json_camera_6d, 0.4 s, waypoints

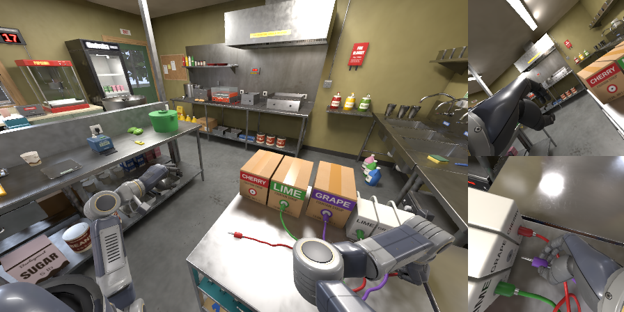R 531 355 536, -11 48 87, 71 65 -26, 12, tips 16 32 123, 26 59 125, 5 59 125, -10 43 55, -22 42 51. L -228 93 613, 34 31 89, -33 92 -20, 29, tips 15 -25 125, 24 -69 126, 7 -69 125, -10 -40 66, -22 -39 59. Base. Camera 638, 0 -87 -49
{"right": {"position": [0.531, 0.355, 0.536], "rotation": [0.694, -0.590, 0.412, 0.711, 0.652, -0.265], "gripper": 0.012, "thumb": [0.016, 0.032, 0.123], "index": [0.026, 0.059, 0.125], "middle": [0.005, 0.059, 0.125], "ring": [-0.010, 0.043, 0.055], "little": [-0.022, 0.042, 0.051]}, "left": {"position": [-0.228, 0.093, 0.613], "rotation": [0.883, 0.224, -0.413, -0.327, 0.924, -0.198], "gripper": 0.029, "thumb": [0.015, -0.025, 0.125], "index": [0.024, -0.069, 0.126], "middle": [0.007, -0.069, 0.125], "ring": [-0.010, -0.040, 0.066], "little": [-0.022, -0.039, 0.059]}, "base": [0.000, 0.000, 0.000]}

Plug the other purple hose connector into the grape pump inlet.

{"right": {"position": [0.537, 0.349, 0.547], "rotation": [0.666, -0.630, 0.399, 0.738, 0.634, -0.229], "gripper": 0.000, "thumb": [0.019, 0.064, 0.109], "index": [0.021, 0.043, 0.118], "middle": [0.005, 0.044, 0.117], "ring": [-0.011, 0.044, 0.055], "little": [-0.022, 0.042, 0.051]}, "left": {"position": [-0.228, 0.093, 0.613], "rotation": [0.883, 0.225, -0.412, -0.327, 0.924, -0.197], "gripper": 0.030, "thumb": [0.014, -0.025, 0.125], "index": [0.024, -0.070, 0.126], "middle": [0.007, -0.069, 0.125], "ring": [-0.010, -0.040, 0.066], "little": [-0.022, -0.039, 0.059]}, "base": [0.000, 0.000, 0.000]}
